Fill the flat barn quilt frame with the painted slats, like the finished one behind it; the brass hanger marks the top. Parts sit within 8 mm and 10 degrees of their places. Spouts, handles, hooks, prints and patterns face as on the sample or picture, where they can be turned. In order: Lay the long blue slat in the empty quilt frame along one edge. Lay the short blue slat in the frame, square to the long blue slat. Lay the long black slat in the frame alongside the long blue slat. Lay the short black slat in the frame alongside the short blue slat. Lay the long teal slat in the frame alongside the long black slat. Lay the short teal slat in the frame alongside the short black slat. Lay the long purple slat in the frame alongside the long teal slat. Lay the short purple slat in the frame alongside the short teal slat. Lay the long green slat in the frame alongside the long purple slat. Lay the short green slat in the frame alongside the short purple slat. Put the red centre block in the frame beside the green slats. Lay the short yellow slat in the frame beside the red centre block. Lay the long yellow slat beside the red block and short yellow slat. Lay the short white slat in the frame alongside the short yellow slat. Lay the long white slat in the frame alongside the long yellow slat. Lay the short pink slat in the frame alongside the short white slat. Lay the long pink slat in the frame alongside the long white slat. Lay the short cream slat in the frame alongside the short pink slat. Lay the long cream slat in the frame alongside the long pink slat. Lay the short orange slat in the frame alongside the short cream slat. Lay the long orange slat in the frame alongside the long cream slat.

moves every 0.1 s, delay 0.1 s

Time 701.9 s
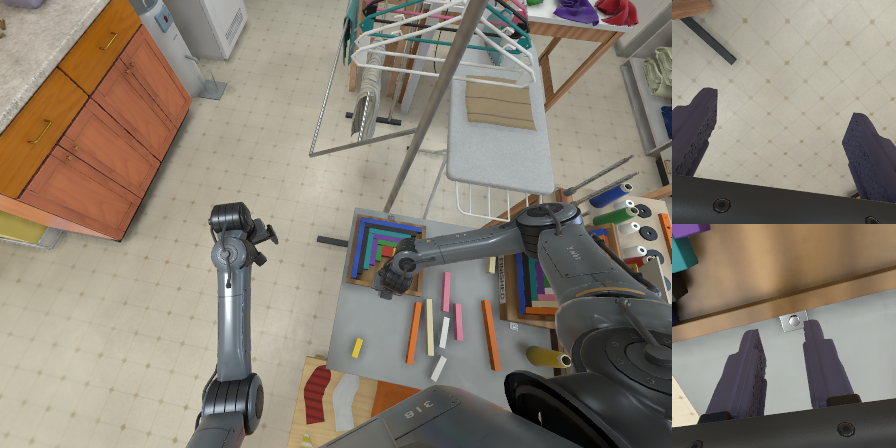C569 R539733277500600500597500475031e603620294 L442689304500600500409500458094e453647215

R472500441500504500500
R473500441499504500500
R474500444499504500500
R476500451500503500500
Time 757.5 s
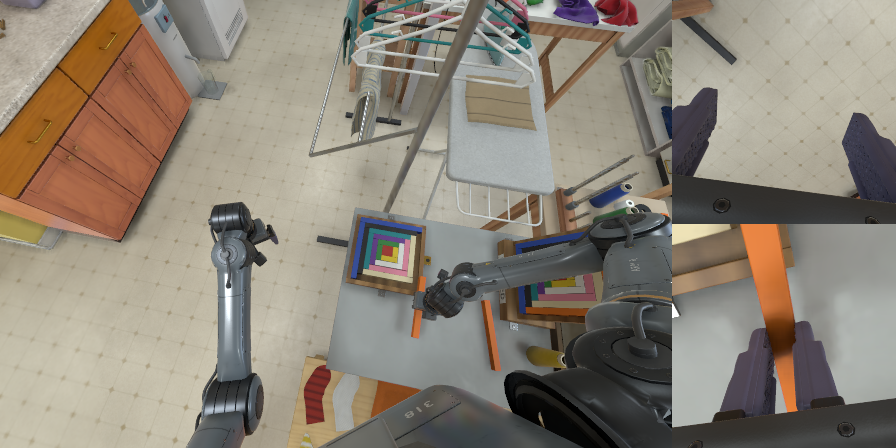C569 R571730270500600500598500478019e627608284 L442689304500600500409500458094e453647215

R510500562500498500500
R509501559500498499500
R508502555500498499500
R506503544501498500500e491498511
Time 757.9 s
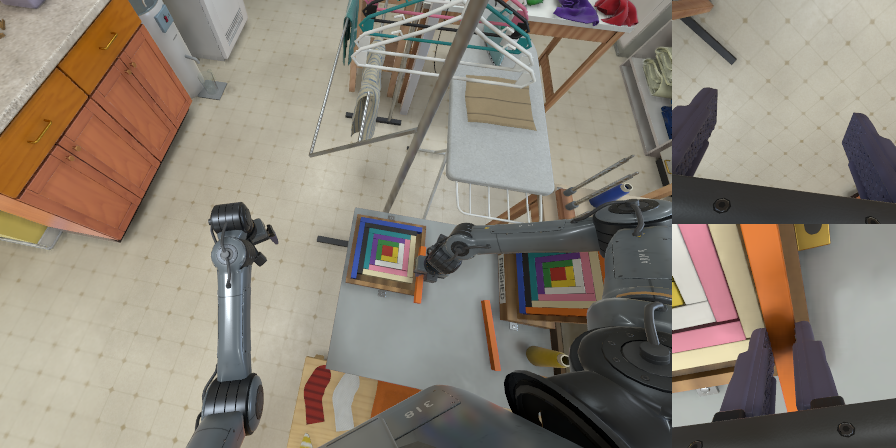C569 R574730297500600499598500481019e625604289 L442689304500600500409500458094e453647215

R506504532
R504504519
R501503509
R500501503
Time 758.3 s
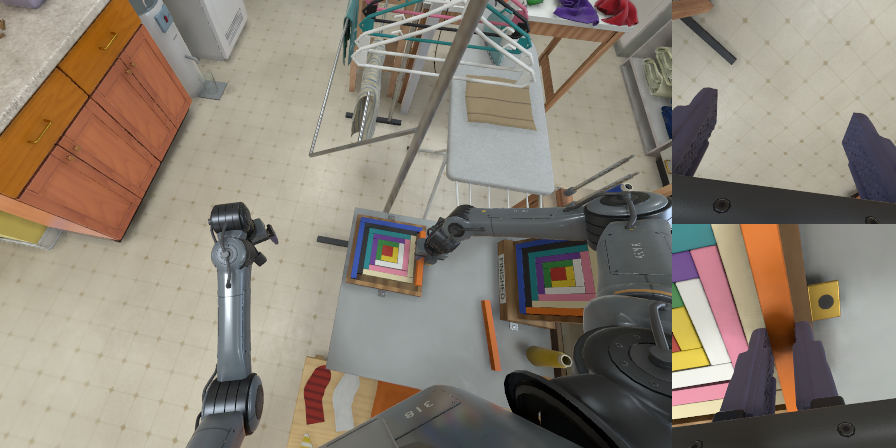C569 R576731309500600500598500483019e622604292 L442688304500600500409500458094e453647215

hold
hold
hold
R500507500
R500514501
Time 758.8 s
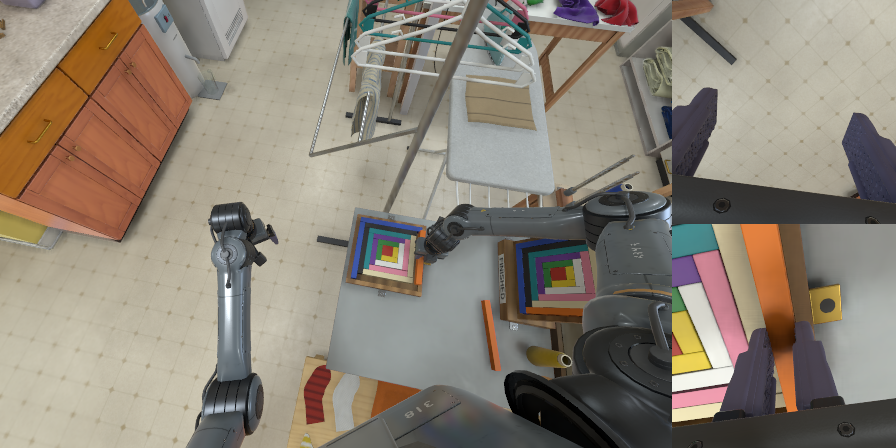C569 R576732310500600500598500483019e622604292 L442688304500600500409500458094e453647215

R498512503
R496507505
R498506504
R499507501
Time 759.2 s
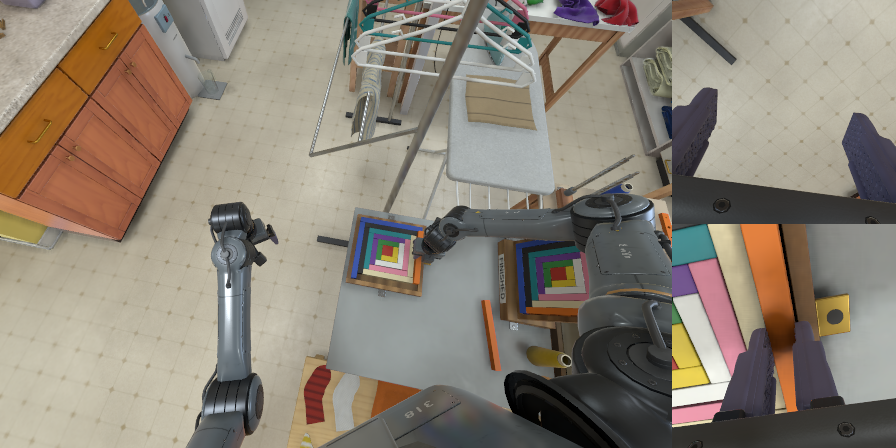C569 R576736311500600500598500483019e619607293 L442688304500600500409500458094e453647215

R500506500
R500503500
hold
hold
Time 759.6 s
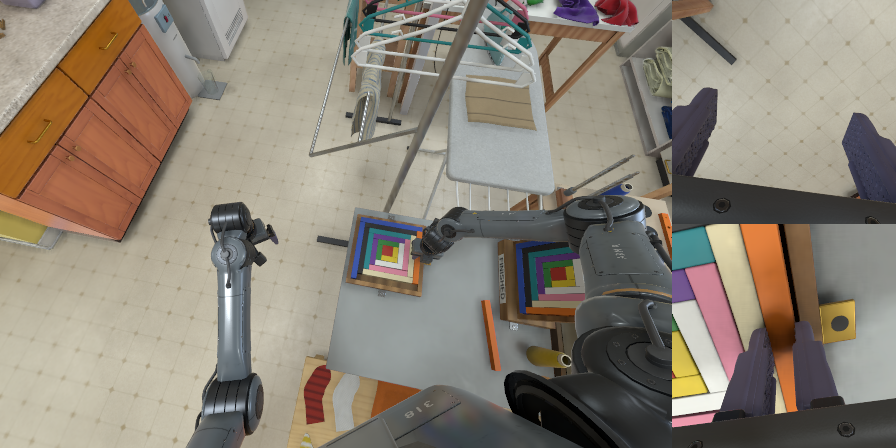C569 R575739311500600500598500483019e617609293 L442688304500600500409500458094e453647215

R499500501500500500512
hold
hold
R500500500
hold
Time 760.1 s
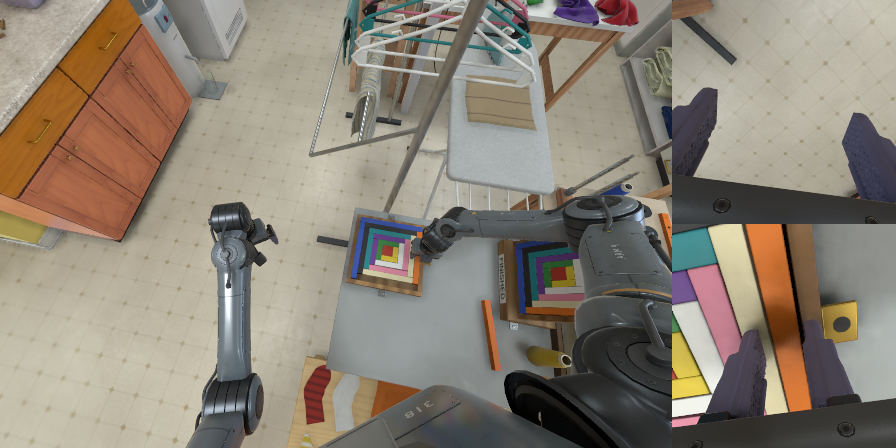C569 R575739311500600500598500483031e617609293 L442688304500600500409500458094e453647215

hold
hold
R500495500
R500489500
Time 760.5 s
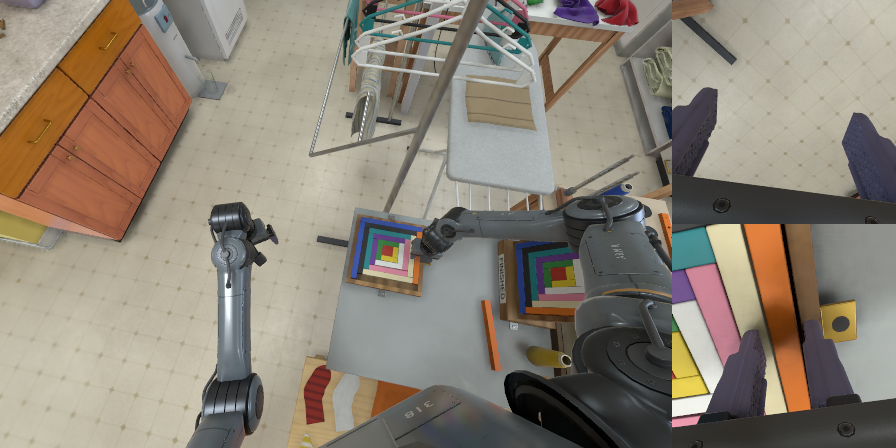C569 R575739311500600500598500483031e617609293 L442688304500600500409500458094e453647215

R502484499
R504483495499499500500
R509486489
R514490482500499500500
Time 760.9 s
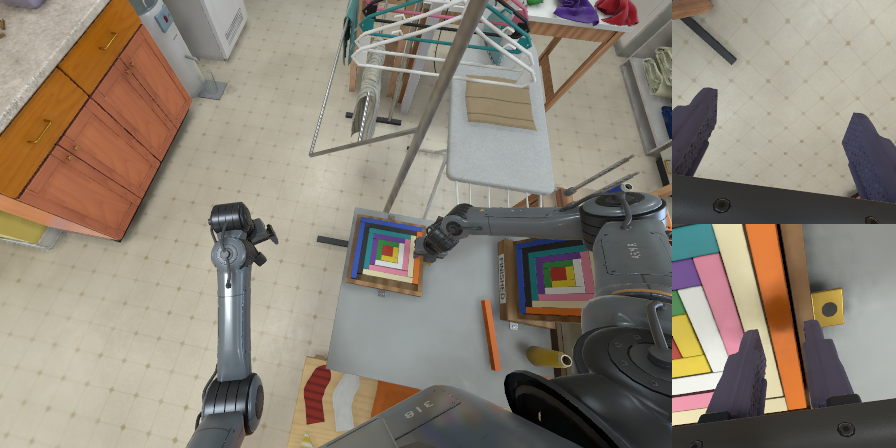C569 R577732310500600500599500484031e621605292 L442688304500600500409500458094e453647215

R523495471500499500500
R529499463500498500500
R535500456500497500500
R538500451500497500500
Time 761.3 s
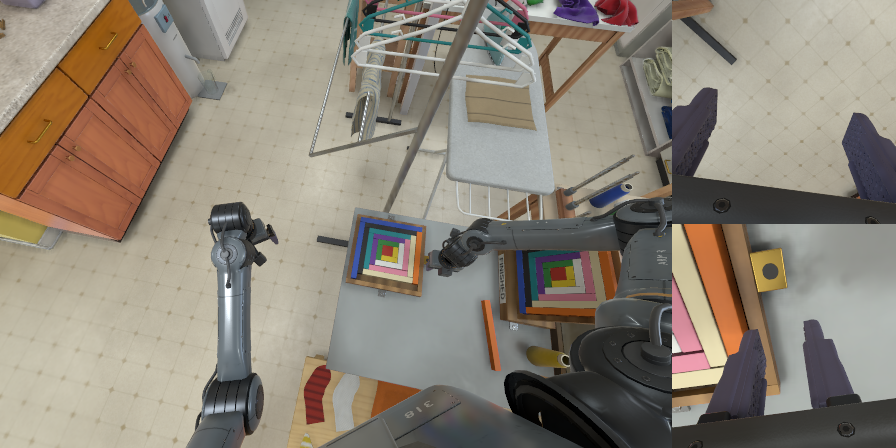C569 R587730296500600500599500486031e629599287 L442688304500600500409500458094e453647215

R541500448500497500500
R542500448500497501500
R542500448500497501500
R542500447500497500500
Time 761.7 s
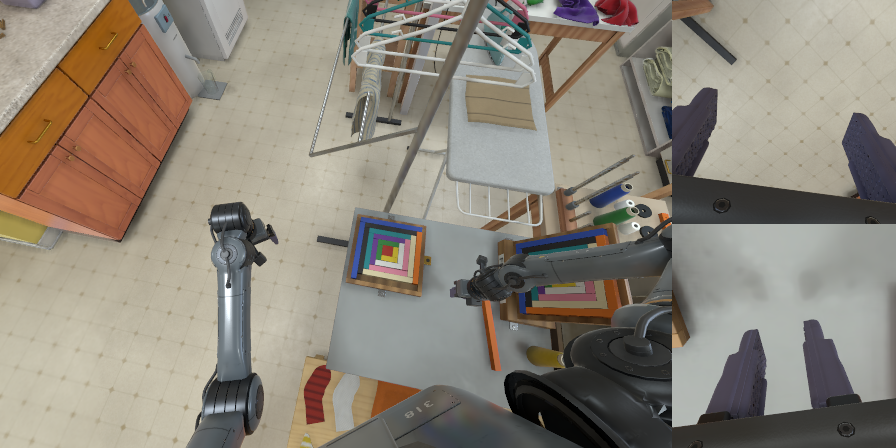C569 R606730274500600500600500490031e639592278 L442688304500600500409500458094e453647215

R540500448500497500500
R539500451500497500500
R534500457500498500500
R529500464500498500500
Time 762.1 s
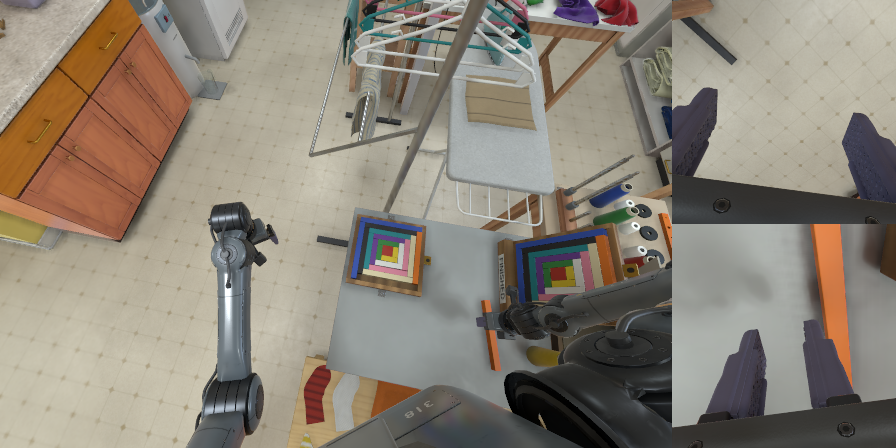C569 R624730252500600499600500495031e643588272 L442688304500600500409500458094e453647215

R521501473e499506498
R514502482500499500500
R507502491
R504501495
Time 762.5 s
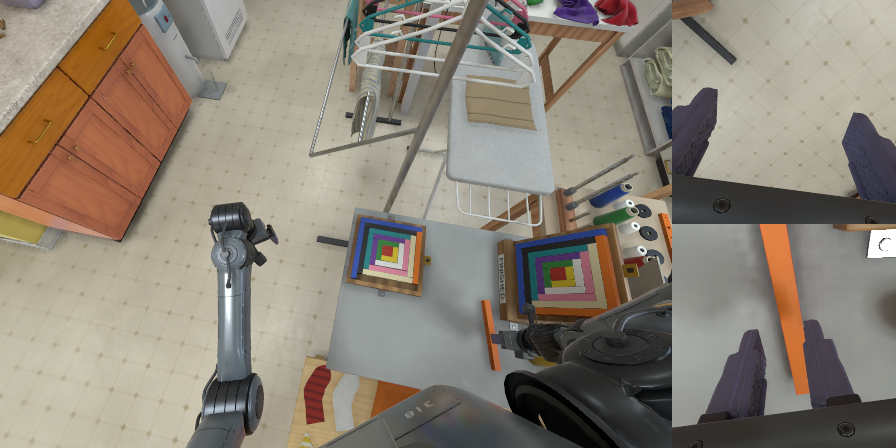C569 R632730242500600500600500497031e643591271 L442689304500600500409500458094e453647215

hold
R500500500
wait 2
R500504503
R500508506
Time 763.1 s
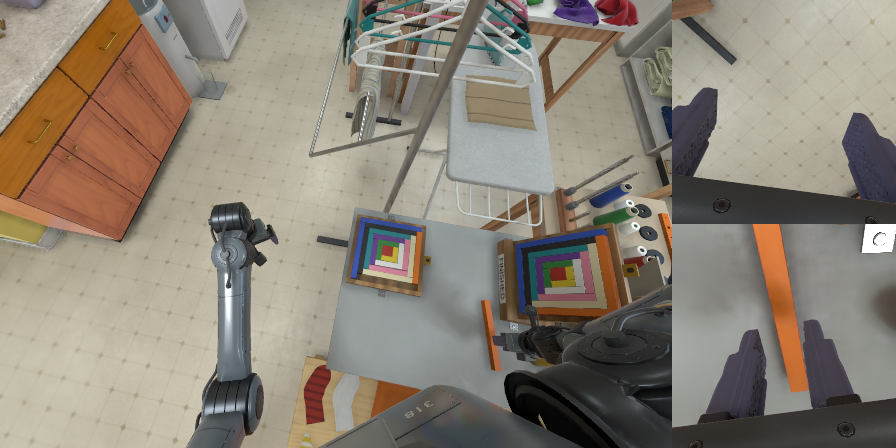C569 R633730241500600499600500497031e643591270 L442689304500600500409500458094e453647215

R500513508
R501517509
R500518508
R500517505
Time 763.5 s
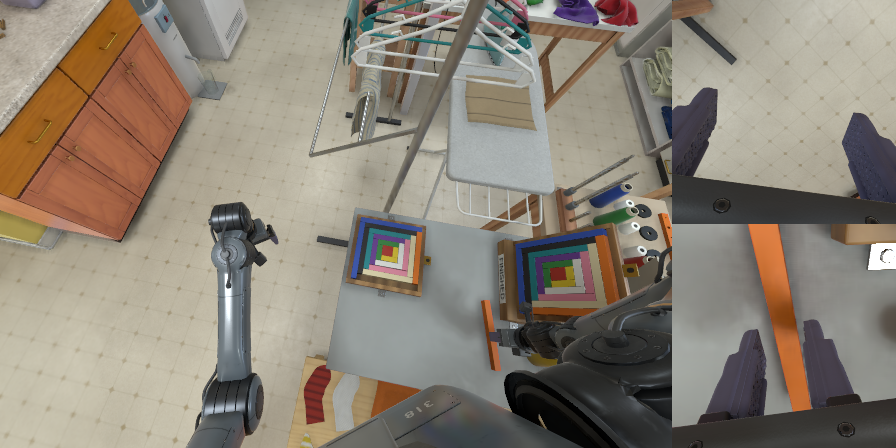C569 R633736244500600499600500497031e642595271 L442689304500600500409500458094e453647215

R500513502
R500508500500500500470
R500504500
hold
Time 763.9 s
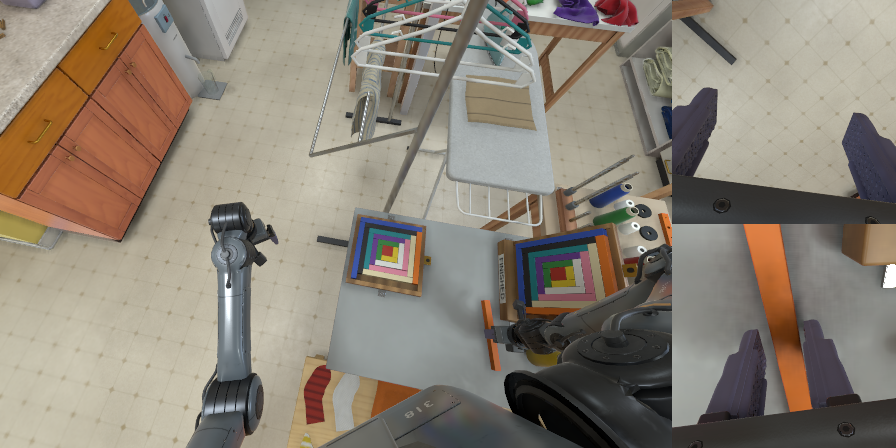C569 R633742245500600499600500497031e640600271 L442689304500600500409500458094e453647215

hold
hold
hold
R500498500
R500492500
